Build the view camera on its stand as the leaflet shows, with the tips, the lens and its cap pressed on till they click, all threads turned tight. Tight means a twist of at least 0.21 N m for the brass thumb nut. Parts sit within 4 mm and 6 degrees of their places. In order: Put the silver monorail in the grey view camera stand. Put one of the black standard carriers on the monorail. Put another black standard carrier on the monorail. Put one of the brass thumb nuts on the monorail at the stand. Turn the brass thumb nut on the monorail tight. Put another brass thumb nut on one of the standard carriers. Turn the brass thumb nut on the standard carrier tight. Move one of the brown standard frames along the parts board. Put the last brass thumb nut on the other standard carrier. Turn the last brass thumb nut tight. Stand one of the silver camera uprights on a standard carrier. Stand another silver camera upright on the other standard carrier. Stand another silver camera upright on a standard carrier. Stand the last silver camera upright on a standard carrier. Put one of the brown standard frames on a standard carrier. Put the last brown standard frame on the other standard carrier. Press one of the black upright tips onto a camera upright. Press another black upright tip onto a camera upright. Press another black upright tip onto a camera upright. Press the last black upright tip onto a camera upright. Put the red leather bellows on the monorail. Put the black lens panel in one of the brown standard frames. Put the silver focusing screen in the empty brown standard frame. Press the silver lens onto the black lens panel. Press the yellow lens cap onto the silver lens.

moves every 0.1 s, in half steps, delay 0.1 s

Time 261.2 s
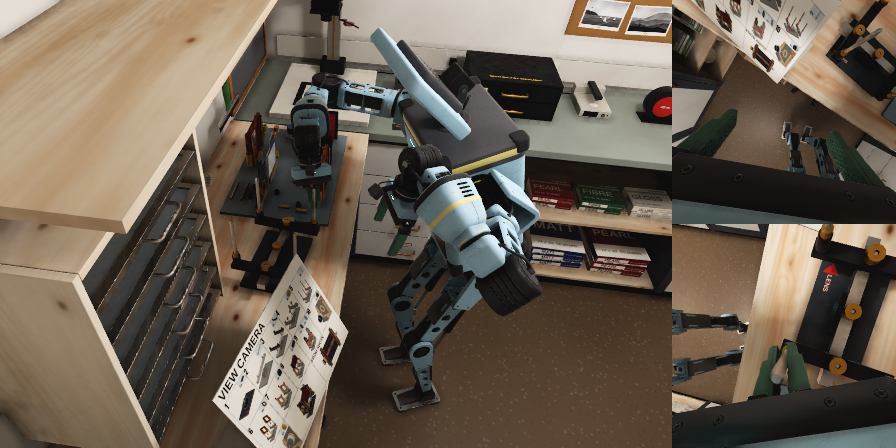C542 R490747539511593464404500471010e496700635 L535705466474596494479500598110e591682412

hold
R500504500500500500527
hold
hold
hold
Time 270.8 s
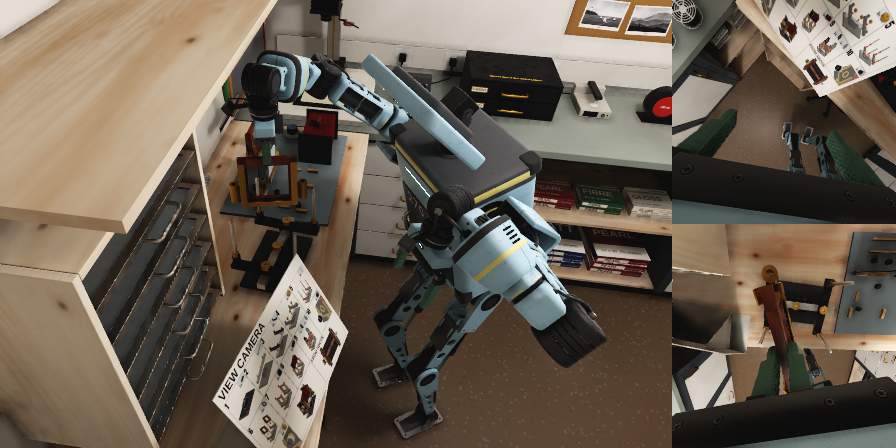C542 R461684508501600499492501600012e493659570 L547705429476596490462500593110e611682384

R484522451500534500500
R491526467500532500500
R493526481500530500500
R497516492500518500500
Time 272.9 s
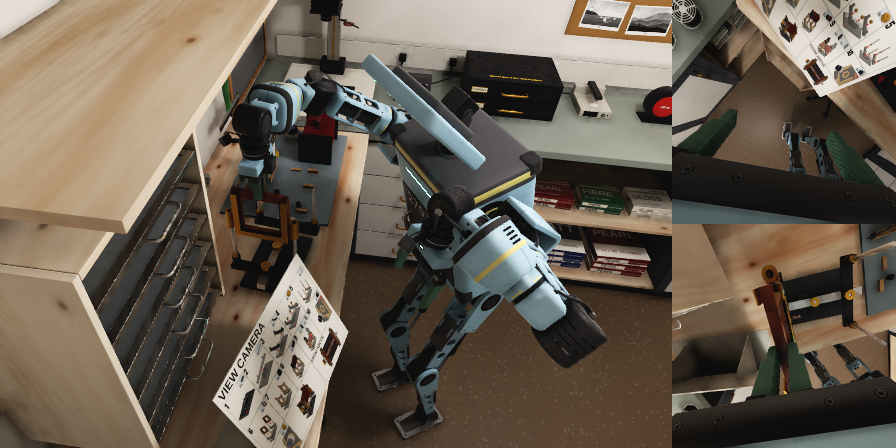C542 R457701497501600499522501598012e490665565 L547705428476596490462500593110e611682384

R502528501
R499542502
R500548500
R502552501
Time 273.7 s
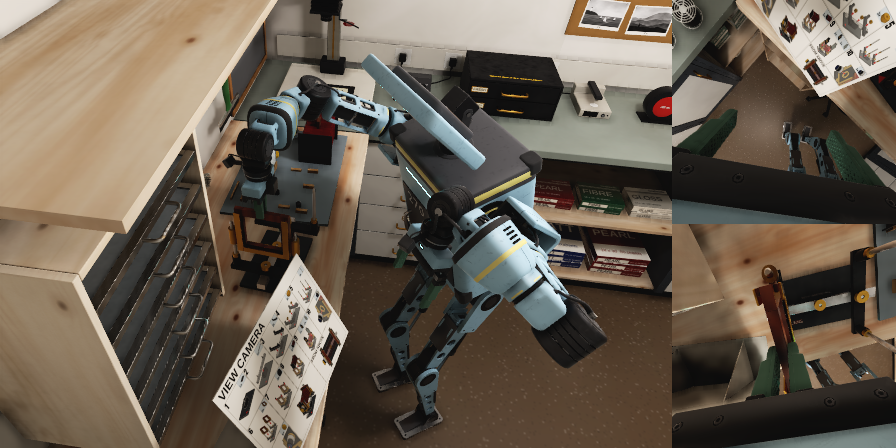C542 R458720497501600499522501597012e485673569 L547705428476596490462500593110e611682384

R499540502
R500530500
R500522500
R500510500
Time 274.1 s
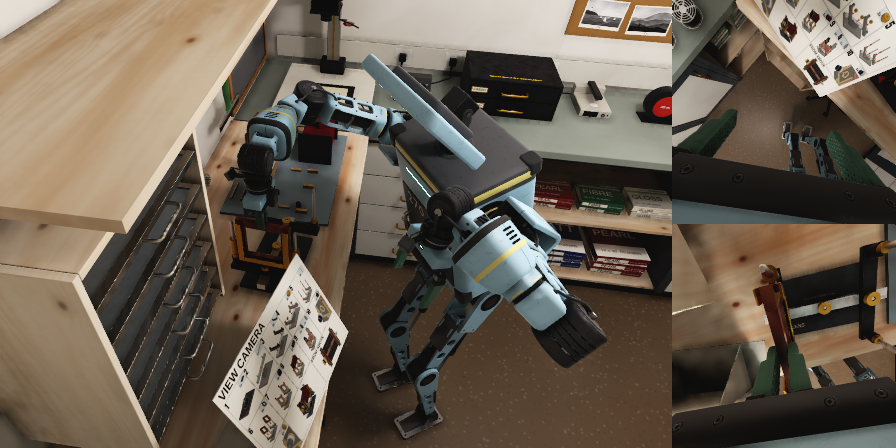C542 R457728497501600499522501597012e484676570 L547705428476596490462500593110e611682384

R500508500
hold
hold
R500510500500500500525
hold
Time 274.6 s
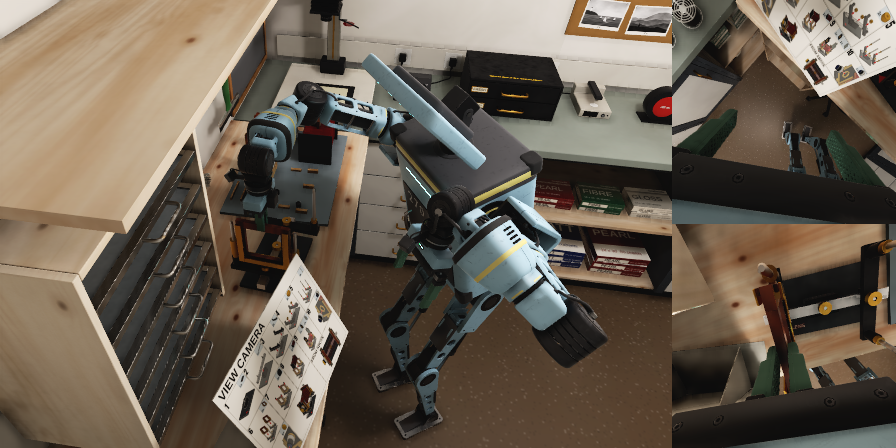C542 R457728498501600499523501597012e484676570 L547705428476596490462500593110e611682384

hold
hold
hold
hold
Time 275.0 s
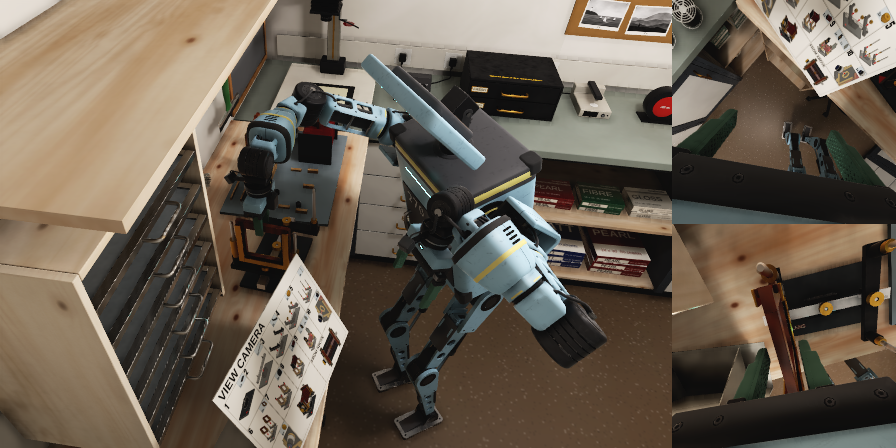C542 R457730498501600499523501597037e484676570 L547705428476596490462500593110e611682384

R500490500
R500472500
R498452504500502500500
R498442510502504501500e513470501
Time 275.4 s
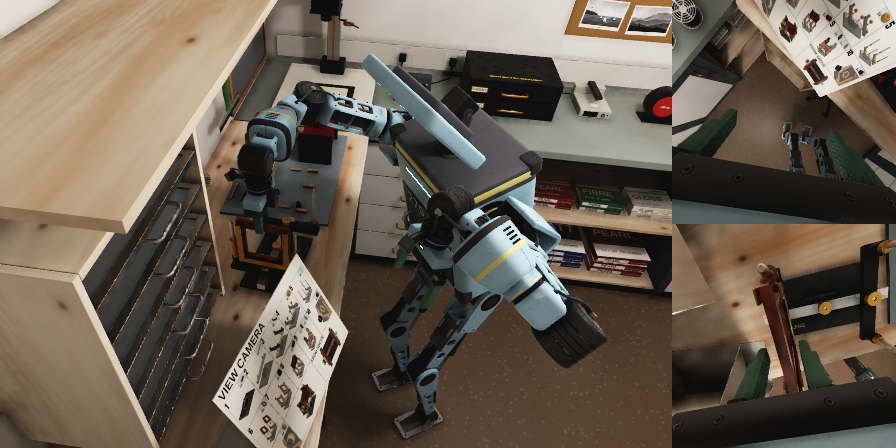C542 R457727498501600499523501597037e484675570 L547705428476596490462500593110e611682384

R495448535502510501500e510468522
R489470574504520500500e502482558
R481486601504530500500e499492581
R480494609505532498500e504492585
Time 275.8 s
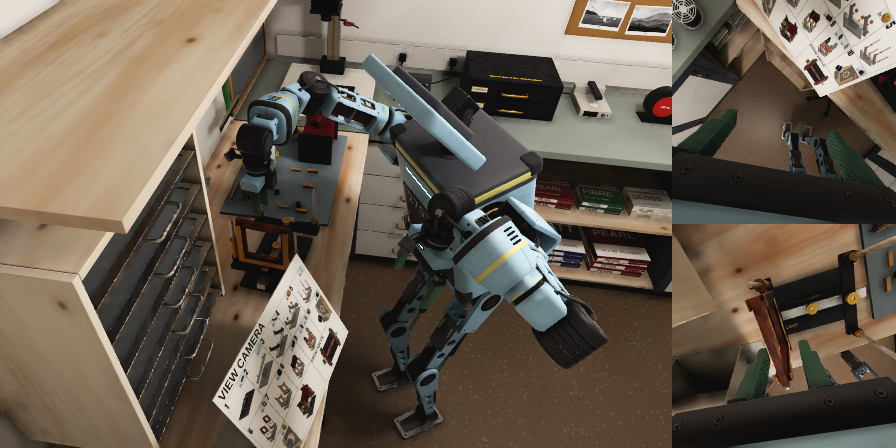C542 R456717506500600501531499595037e486670576 L547705428476596490462500593110e611682384

R481496610507532499500
R483494606506532501500
R481496606505530502500
R480500609505528502500e517504575
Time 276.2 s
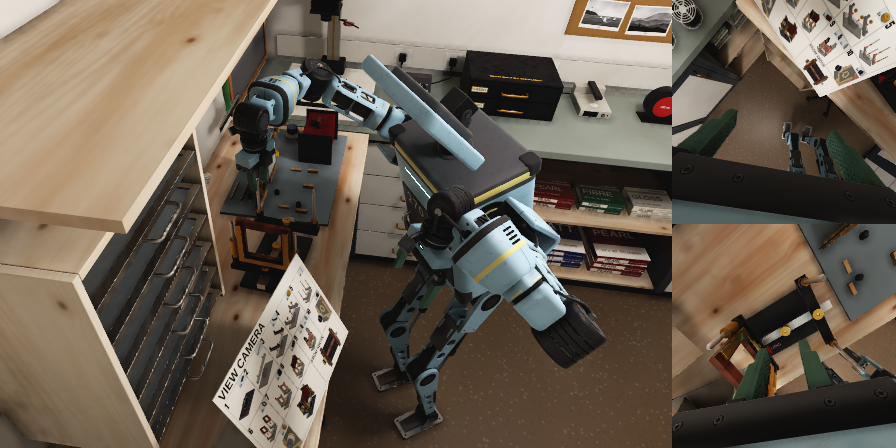C542 R452716530501600504553496585037e487669595 L547705428476596490462500593110e611682384

R480500609506528501500e522504573
R482500608506528501500e521508566
R482502608506526501500e523516567
R481502606504524502500e522518563
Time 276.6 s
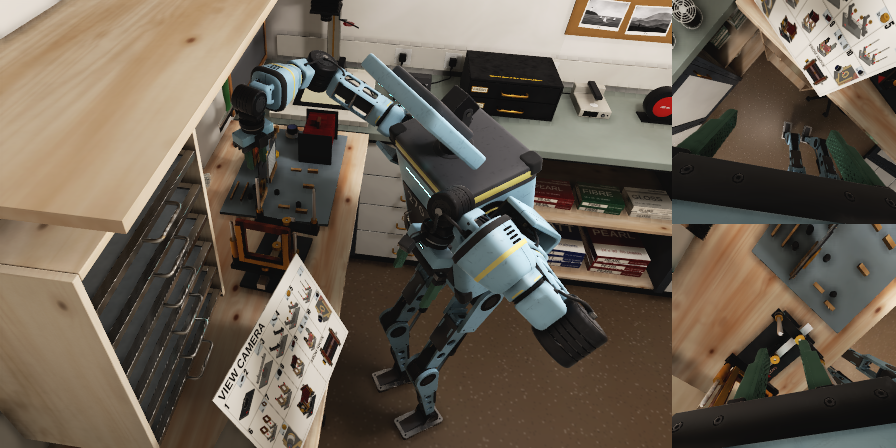C542 R447716557501600509572493569037e493672615 L547705428476596490462500593110e611682384

R480498607505524502500e526516560
R480500607505524502500e525516553
R480506607505524502500e523518547
R481506606505524502500e524518544
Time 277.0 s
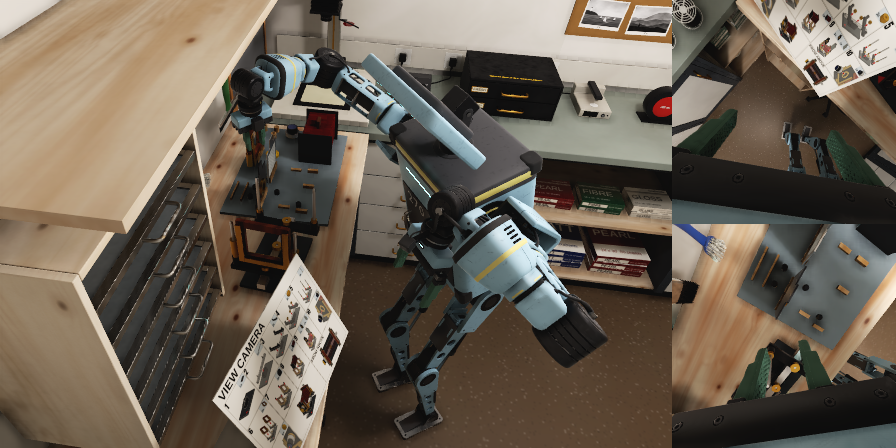C542 R443716581502599511583492554037e498676627 L547705428476596490462500593110e611682384

R480500607505524504500
R482504608505524504500
R483506606505526502500
R481508606507526503500
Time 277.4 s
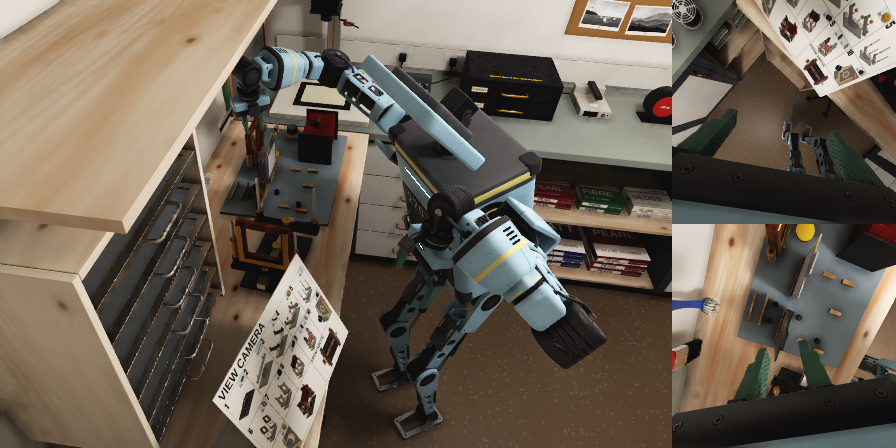C542 R440717601502599514591493540037e502679634 L547705428476596490462500593110e611682384

R480508607506526505500e516512523
R480508607506526505500
R481508606506528505500
R481514606506528505500
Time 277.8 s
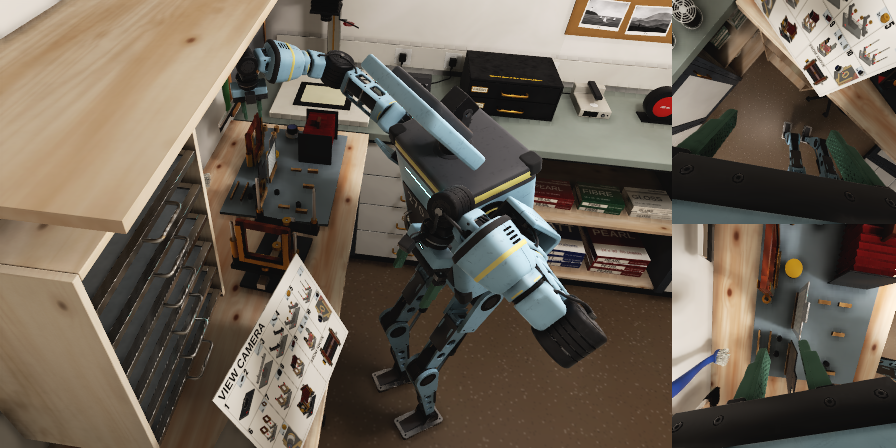C542 R435719628503598518598494518037e505684639 L547705428476596490462500593110e611682384

R479514605506528507500
R481516606506528507500e496504498
R480524603506526505500e492502490
R480534598506522505500e485508485
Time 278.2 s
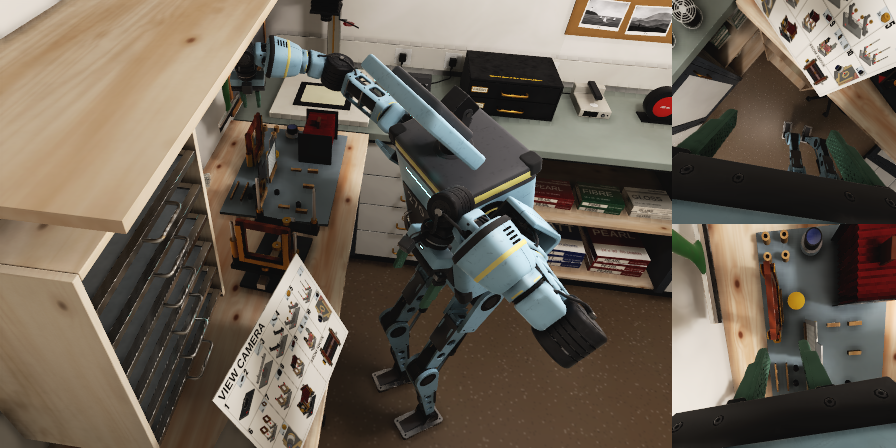C542 R431723651503598521600498496037e504685639 L547705428476596490462500593110e611682384

R485554572506516505500e486522496
R492576533e501536507
R497578507
R498564499
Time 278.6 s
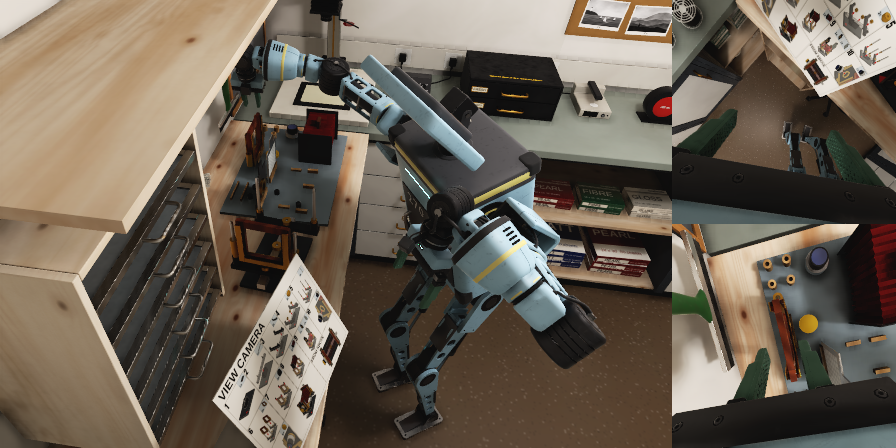C542 R429736664503597523599500486037e503691639 L547705428476596490462500593110e611682384

R499546497
hold
hold
R500500500
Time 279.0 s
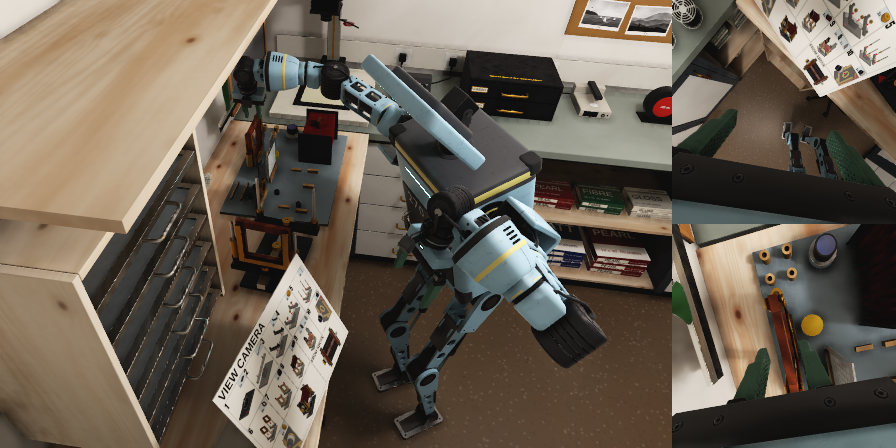C542 R429744664503597524599500486037e504693640 L547705428476596490462500593110e611682384

hold
R500514500
R498534499
R498546499
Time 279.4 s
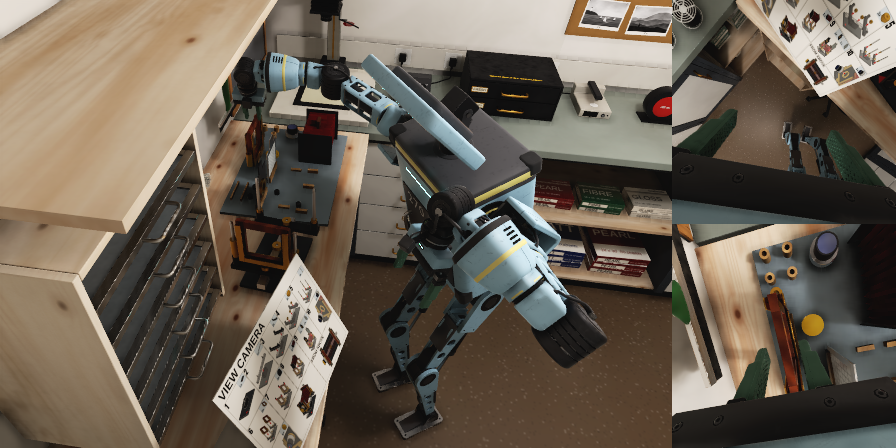C542 R429747664503597524599500486037e504695640 L547705428476596490462500593110e611682384

R500544500
R500530500
R500512500
hold
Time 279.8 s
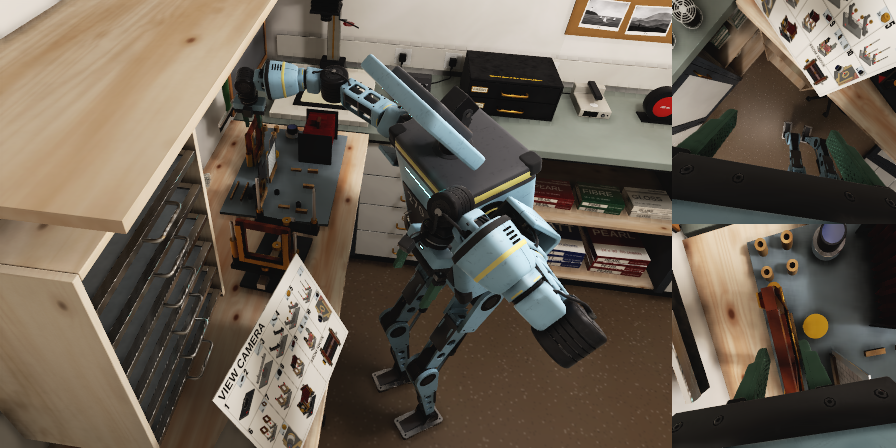C542 R429754664503597524599500486037e504697641 L547705428476596490462500593110e611682384

hold
R500500500500500500464
hold
hold
hold
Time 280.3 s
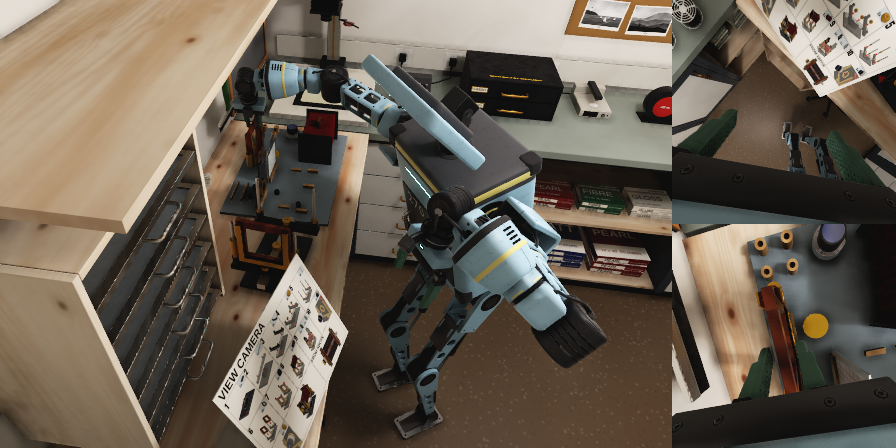C542 R429754664503597524599500486023e504697641 L547705428476596490462500593110e611682384

hold
hold
R500490500
R500470500
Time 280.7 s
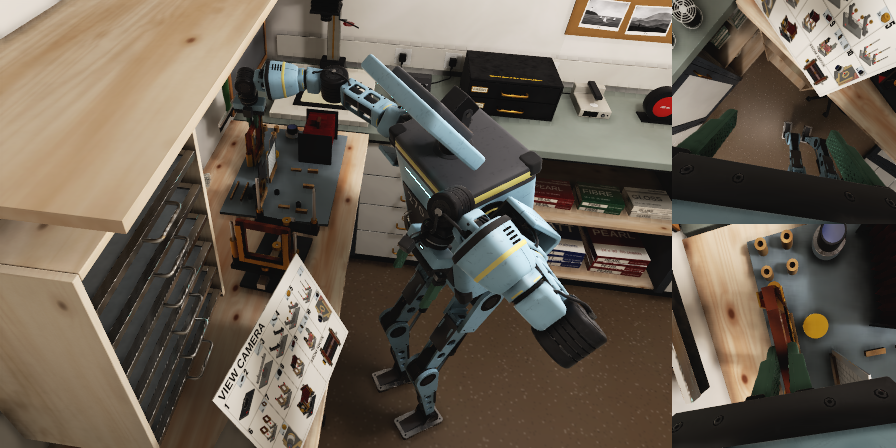C542 R429753664503597524599500486012e504697641 L547705428476596490462500593110e611682384

R500448500
R499430497
R499414497
R498398499e490460483
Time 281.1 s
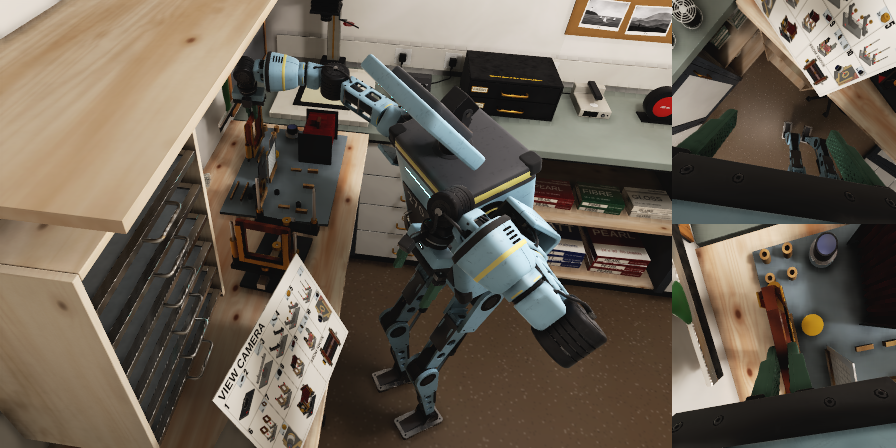C542 R429742664503597524599500486012e504694640 L547705428476596490462500593110e611682384

R500392500e487452475
R500388500500500500500e483452464
R502406490498492499500e493460473
R507436475496476498500e508474497
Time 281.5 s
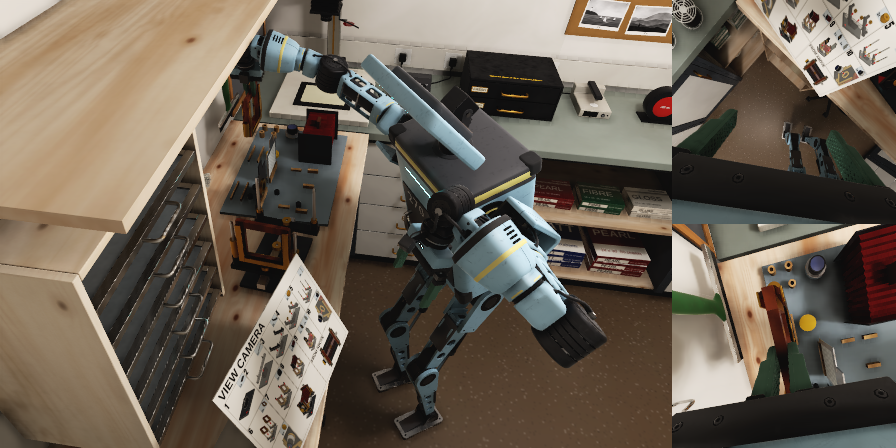C542 R429717663503597522599500489012e500683633 L547705428476596490462500593110e611682384

R510460463496466498500
R514478458496464498500
R514478449494464499500
R515486441495464498500
